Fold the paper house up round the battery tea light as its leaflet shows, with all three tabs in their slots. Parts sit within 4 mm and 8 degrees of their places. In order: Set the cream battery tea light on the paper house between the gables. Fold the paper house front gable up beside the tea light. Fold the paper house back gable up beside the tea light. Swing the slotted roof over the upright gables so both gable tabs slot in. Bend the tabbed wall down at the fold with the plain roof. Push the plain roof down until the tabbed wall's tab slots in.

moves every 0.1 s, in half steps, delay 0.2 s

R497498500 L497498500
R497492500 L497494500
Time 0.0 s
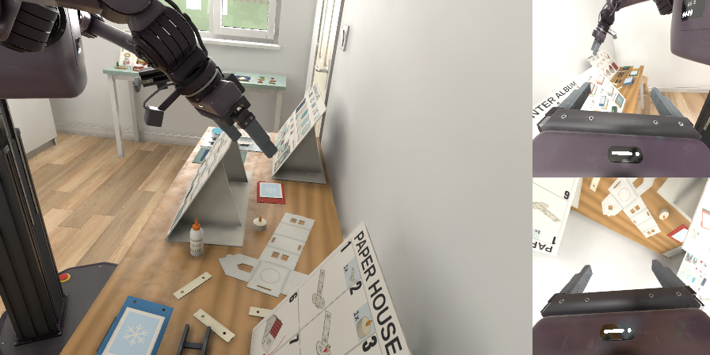C527 R497555387560576525447514584110e387494340 L423558499523507403405525479110e333528590

R497478500e503482500 L497480500e500484500
R497462500e503464500 L497462500e502466501
R497452500e503458500 L497454500e502458501
R497452500e503462500 L497454500e500460500
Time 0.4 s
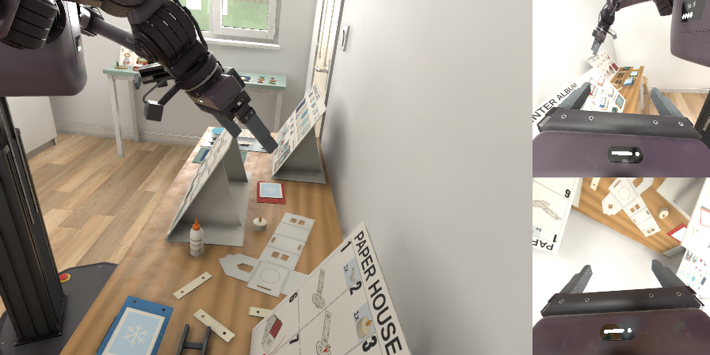C527 R497551387560576525447514584110e387492340 L423555499523507403405525479110e333526590

R497458500e503462500 L499458502e500462500
R497472500e506464499 L497472500e503468500
Re507482500
hold
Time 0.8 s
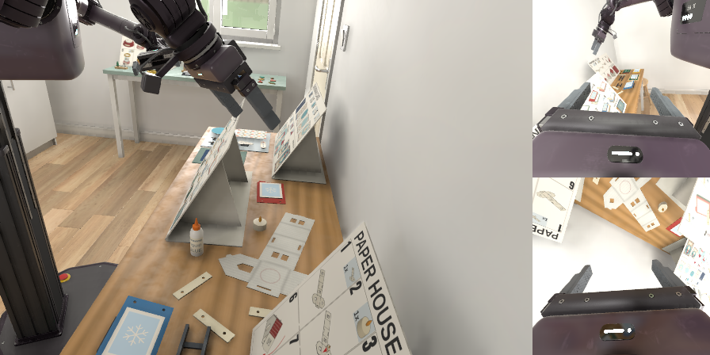C527 R497542387560576525447514584110e387483340 L423545499523507403405525479110e333517590

hold
hold
R497498500
B501499498
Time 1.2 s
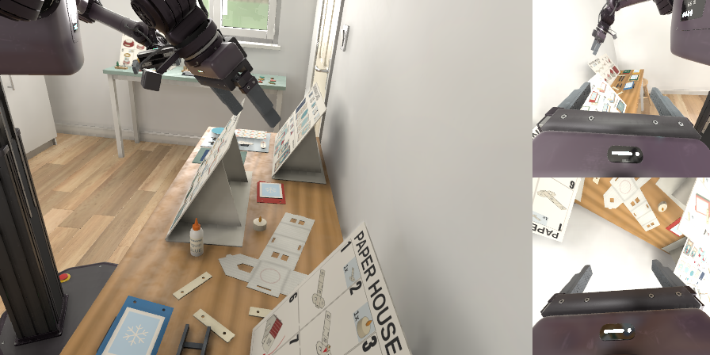C527 R497542387559576525447514584110e387481340 L423545499523507403405524479110e333515590

B504495489
B509489476
L502500497 B514482462
B519476450
B522471440
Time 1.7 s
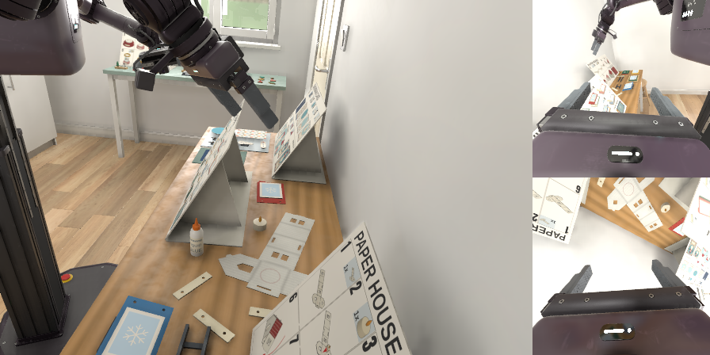C527 R496541382561576523450514585110e386481337 L426545496520507402405525482110e340515589

B524467433
B526465429
B526465428
B525466429
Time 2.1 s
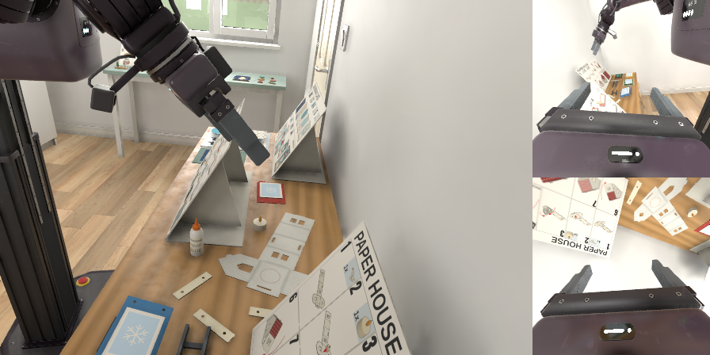C527 R495542349563576512465514593110e377481325 L445545473502507400403524499110e376515581

B523469433
B521472441
B518477452
B513483463
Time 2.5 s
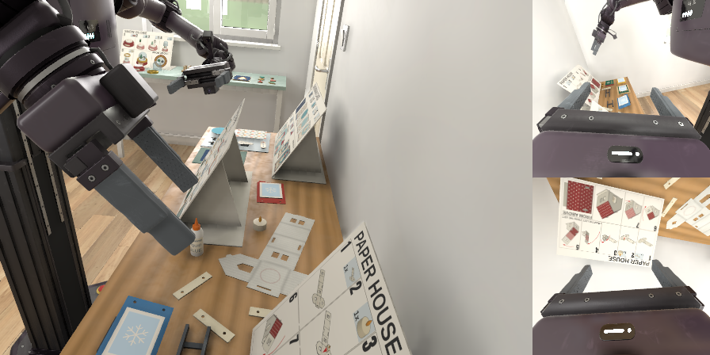C527 R483542310565576498486514598110e362481313 L461545442481507402405524520110e417515562

B508489476
R497494508
hold
hold
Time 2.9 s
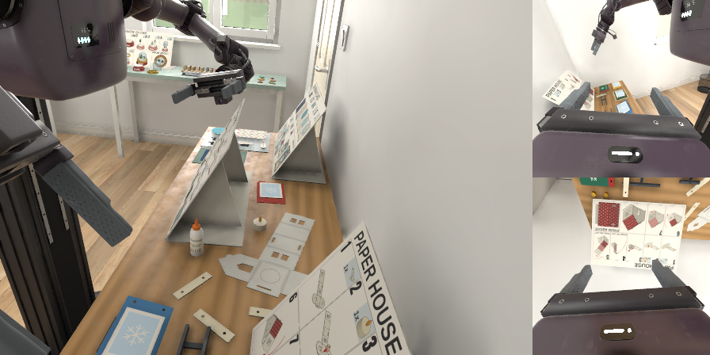C527 R472542290564576491498513599110e353481308 L467545424469507405408524532110e437514549

hold
hold
hold
hold
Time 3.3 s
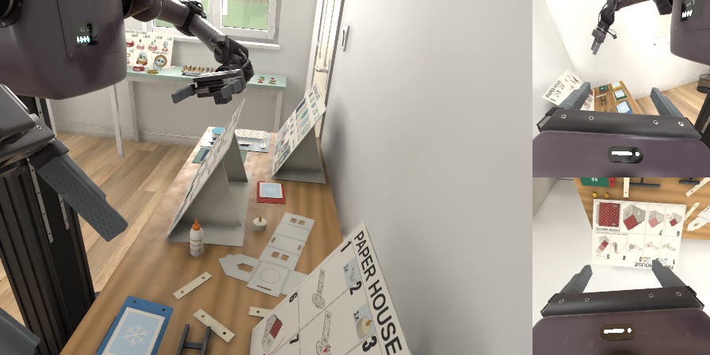C527 R472541291564576491498514599110e353481307 L466545425469507405408525531110e437515549

hold
hold
hold
hold
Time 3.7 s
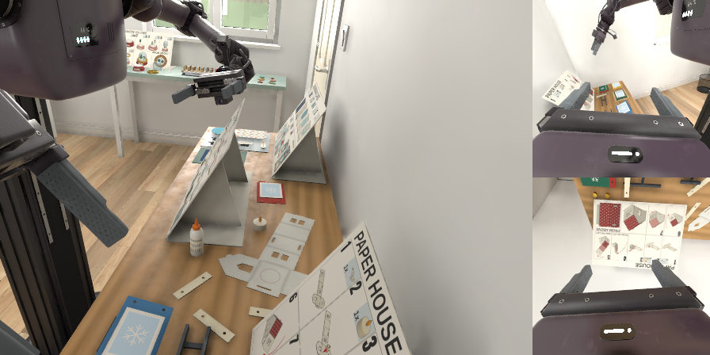C527 R472542290564576491498514599110e354481307 L467545424469507405408524531110e437515549

hold
L500500500
L500500500
L501500498502502501500
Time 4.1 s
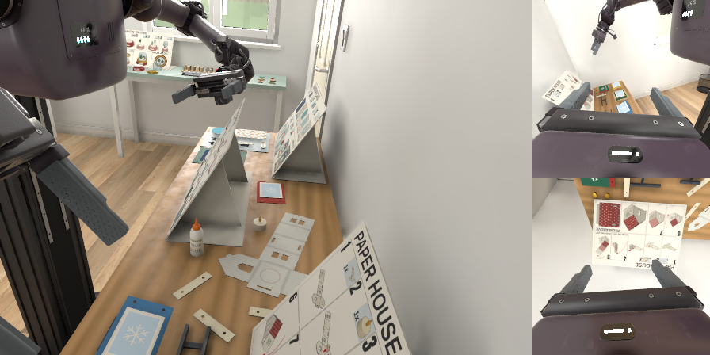C527 R472542290564576491498514599110e354481307 L467545424469507405408524531110e437515549

L502500497e515504494
L502500497503502500500e518500493
L504500495504504501500e515502494
L505502494506504502500e519504492
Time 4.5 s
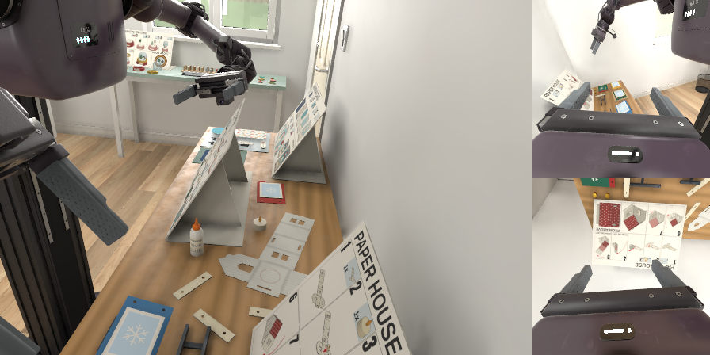C527 R472542291564576491498514599110e354481307 L468545423468508406408524533110e439516548

L505504494506504502500e523504490
L505504494507504500500e523502490
L505504494507506500500e527500488
L506504492509506502500e530496487
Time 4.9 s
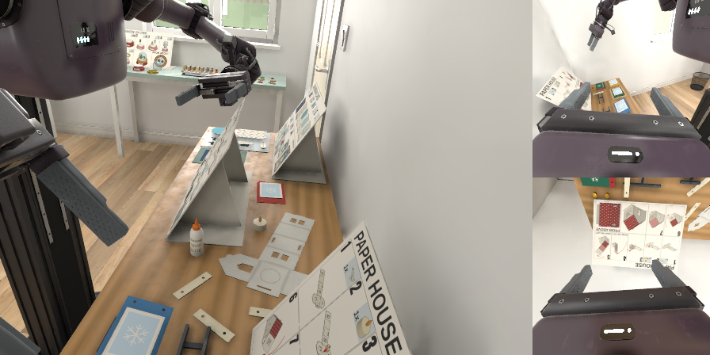C527 R472542290564576491498514599110e354481307 L469546422465512407409521537110e442516546

L506506492512506501500e534492486
L508506493513506500500e531490486
L511508496514508498500e536486482
L512510497517508498500e533480483
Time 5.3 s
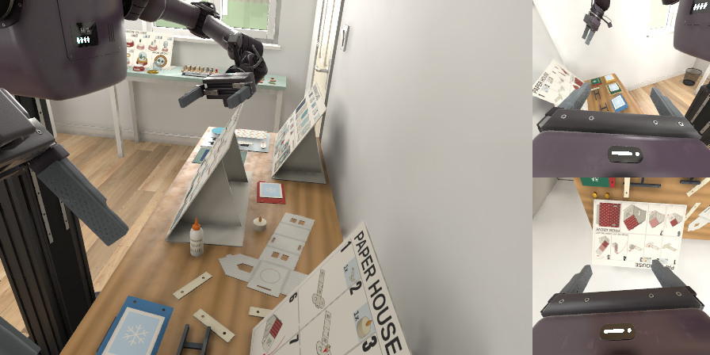C527 R472542290564576491498514599110e354481307 L471547420461518410411517542110e448515544

L513510500520506497500e536476482
L515512504520504497500e535470484
L518512506521504496500e533466483
L523512510524504495500e533462480
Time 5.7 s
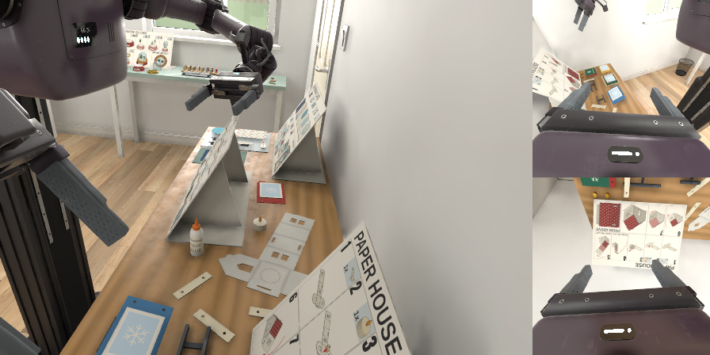C527 R472542290564576491498514599110e353481307 L474550419456530415414512549110e456511540

L526510515525502494500e527458481
L530510520525500494500e523454483
L532508524526498492500e519448482
L535506530526496492500e515448484
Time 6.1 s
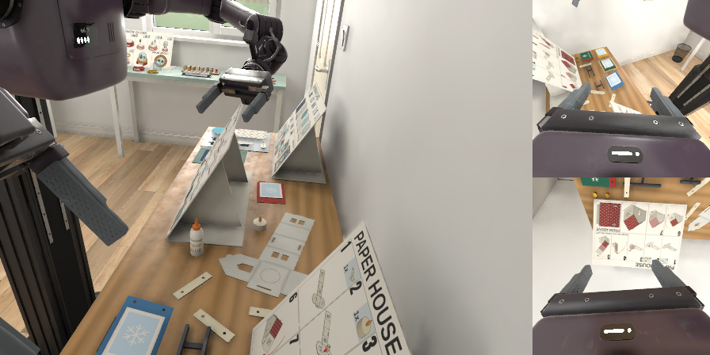C527 R472542290564576491498514599110e353481307 L480552421456546423415507552110e462502536

L537502534526496492500e513450487
L540500536524494491500e508448483
L541496539524492491500e504450485
L540492540524492491500e501452488
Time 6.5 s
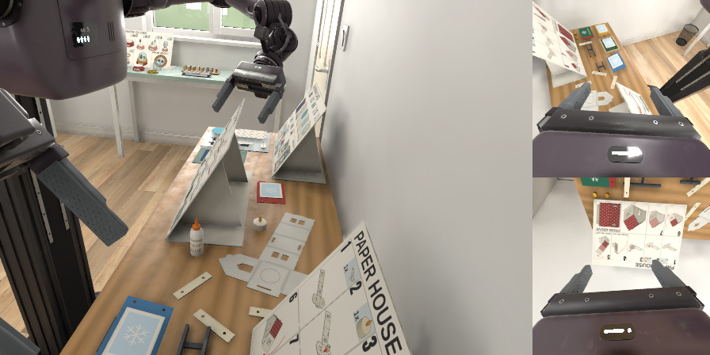C527 R472542290564576491498514599110e353481307 L488554427461563433414501551110e465491533

L538490542522490491500e498454486
L537488541519490492500e494458491
L535486540519490492500e495458486
L531486539516490492500e493462490
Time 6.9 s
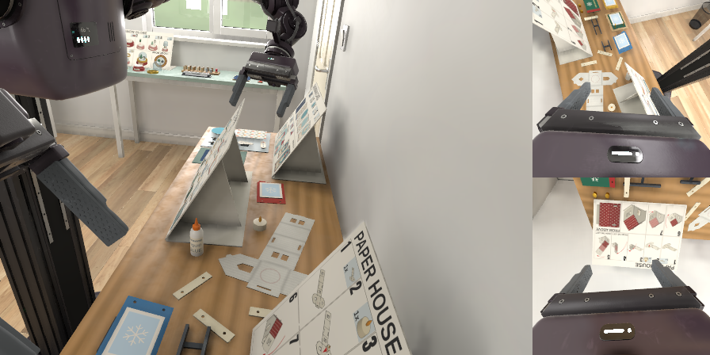C527 R472542290564576491498514599110e353481307 L497552436471576442410499544110e464481531

L529484535513492493500e493470492
L524486531512492494500e493474492
L518488526511492496500e493476492
L513488520508494496500e496484495
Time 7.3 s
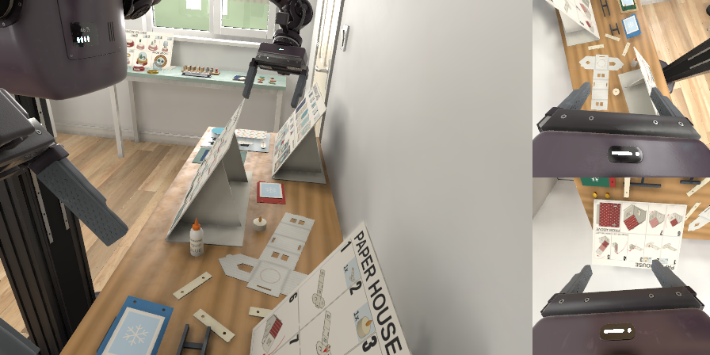C527 R472542290564576491498514599110e353481307 L505549443479584449407499538110e462473530

L508490516e498488496
L504496511501498498500
L501498506501500498500
hold
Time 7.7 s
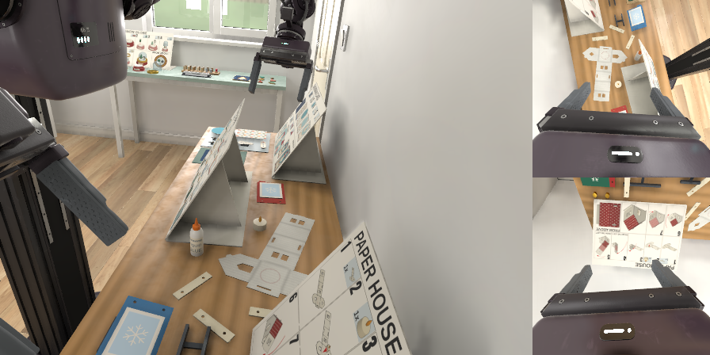C527 R472542290564576491498514599110e353481307 L508547447483586453406500534110e461469529

hold
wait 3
L495498504
hold
hold
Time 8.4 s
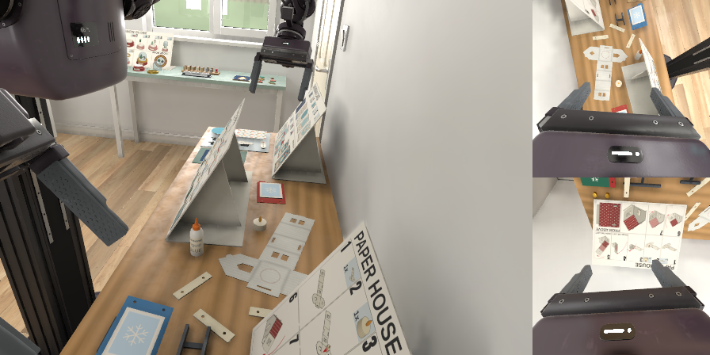C527 R472542290564576491498514599110e353481307 L508547447483587453406500534110e460469529

hold
R499498502526532495500 L499522502500500500475
R499498502554566491500 L499550502e518534503
R499498502564576491500 L499576504e525558507
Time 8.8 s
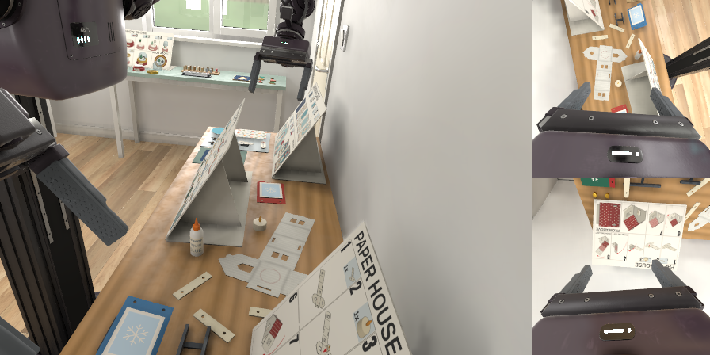C527 R472542290564576491498514599110e353481307 L507547448483587453406500534110e460469529

R498500503564576491500 L501592506e526566505
R498498503564576491500 L499602504e526566499
R498498503563576493500 L498604503e524560495
R498498503564578491500 L497604500e524548488
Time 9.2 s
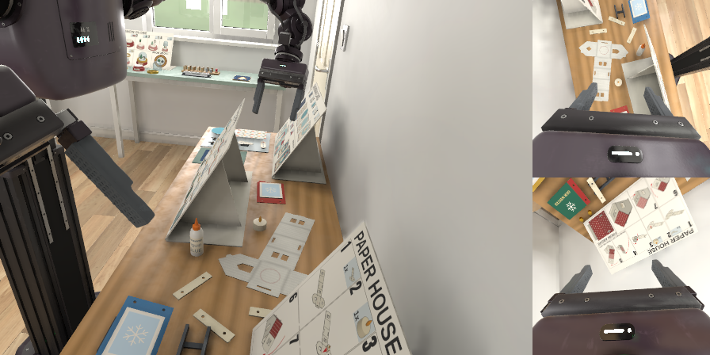C527 R472542290564576491548470582110e353484307 L508562448483587453406500534085e465479530

R498498503563578490500 L497604498e527542478
R497500500563576490500 L495604496e528540473
R497500500564576491500 L495604494
R499498502564578491500 L496600492
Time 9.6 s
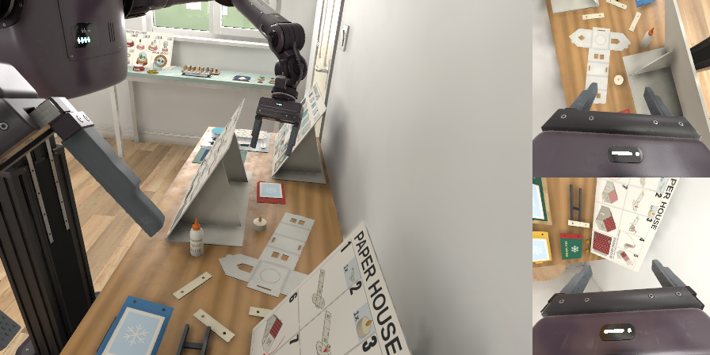C527 R472542291564576490576439521110e353487306 L507586447482587453406499534085e470491528

R498498503564578491500 L494594491
R498498503564576491500 L496572492
R498498503559570492500 L496548495
R498498503536544495500 L497524498
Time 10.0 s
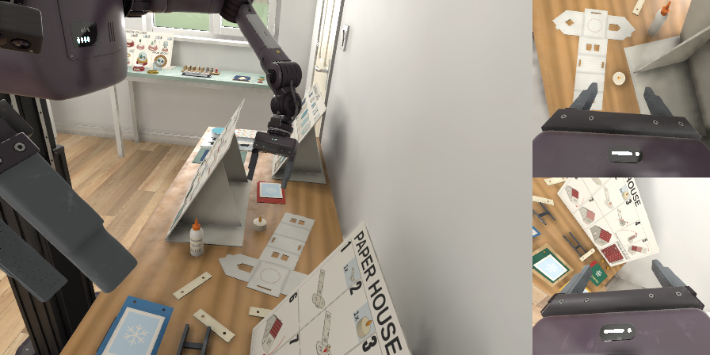C527 R472542290564576490562442447110e353490305 L507608445482587453406499534085e476501521

hold
hold
hold
R499498502500500500500
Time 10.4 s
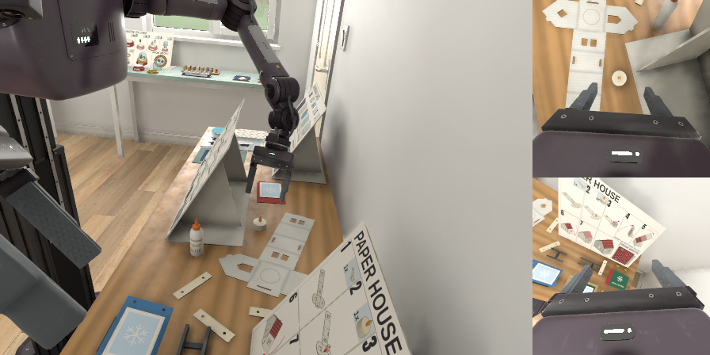C527 R472542291563577491536460416110e353491305 L506615444483587453406500534085e477505519

hold
hold
L500498503
hold
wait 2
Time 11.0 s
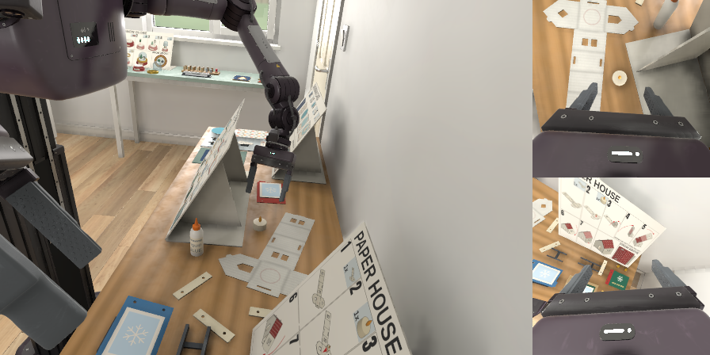C527 R472542290563577491536460416110e354491305 L507615445483587453406500534085e477505519

L497520490500500500471
L496542479
L494552475
R499498502 L494552475
L491544478
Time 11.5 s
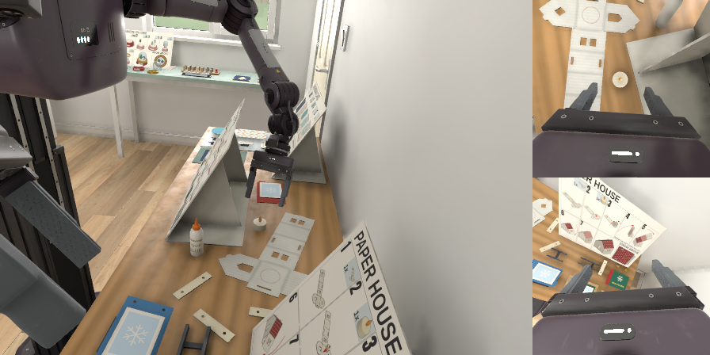C527 R472542291563577491536460416110e354491305 L506620442483587453406499534083e479508516

L491534483
L494524488
L494518491
hold
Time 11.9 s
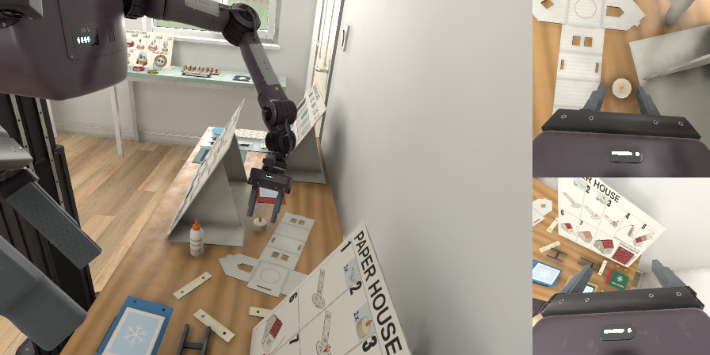C527 R472542290563577491536460416110e354491305 L505629437483587453406499534056e480514510

L497502500
hold
hold
L499502502
L499506502
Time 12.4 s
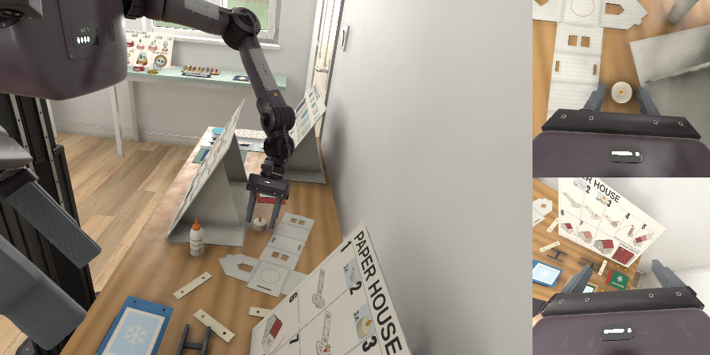C527 R472542290563577491536460416110e354491305 L504632436483587453406500534056e481516508

hold
hold
hold
L499500502498500499494
hold
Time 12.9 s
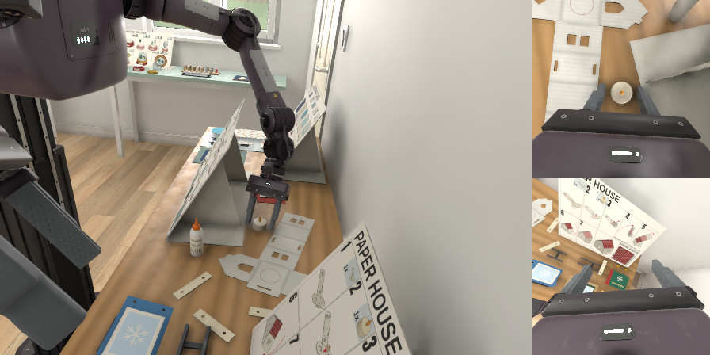C527 R472542290563577491536460416110e354491305 L504633435483587453406500534056e481517508

hold
hold
L498498503500500500494
hold
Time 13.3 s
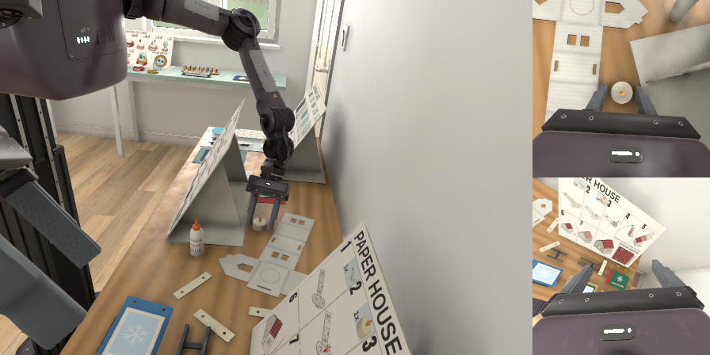C527 R472542290563577491536460416110e354491305 L505633435483587453406500534050e481517508

L499500502500500500494
L499500502
L499498502500500500494
hold
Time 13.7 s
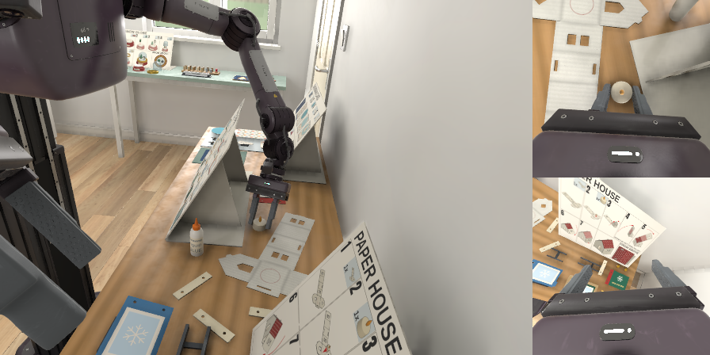C527 R472542290563577491536460416110e354491305 L504633436483587453406500534039e481517508

hold
hold
R498498503507510498500 L499488502500500500494
R498498503522528497500e504510495 L502466501
R498498503534540496500 L506452482
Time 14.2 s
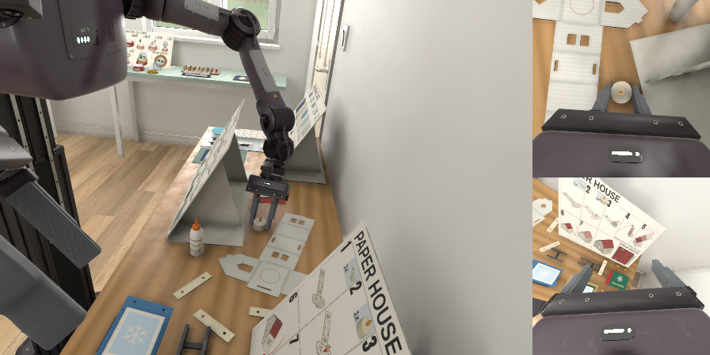C527 R472542290563577491535461415110e354491305 L504633436483587453406500534036e481517508

R499496502535544494500 L508448450
R505502506529536495500 L510456422
R521512516518520499500 L512474406
R540522530512512501500 L512488399
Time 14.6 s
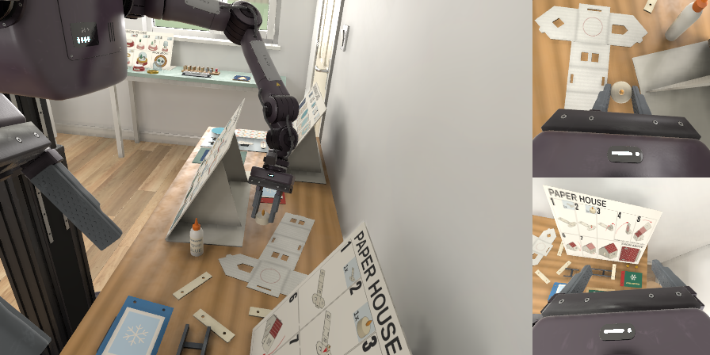C527 R472542291564576490507481402110e354492305 L506623428483587453406500534036e482513508

R556530545510512500500 L511500400
R563532559510514500500 L512508406
R566530568510516500500 L510520412
R565524573507516498500 L509528426
